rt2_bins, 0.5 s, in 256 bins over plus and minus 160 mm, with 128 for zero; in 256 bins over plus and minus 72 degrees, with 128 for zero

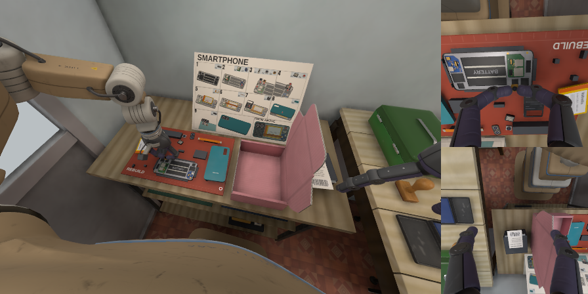R 253 -239 277, 0 0 -100, 0 100 0, 126, tips 0 -74 146, 0 74 147. L 356 300 31, 2 -1 -100, -4 100 -1, 6, tips 0 12 130, 0 -11 130. Base. Camera 93 19 542, 58 15 -80, 25 -97 0

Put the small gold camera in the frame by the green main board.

0 128 128 128 128 128 128 0 128 128 128 128 128 128 128 129 128 128 128 128 255 128 128 128 128 128 128 128 128 128
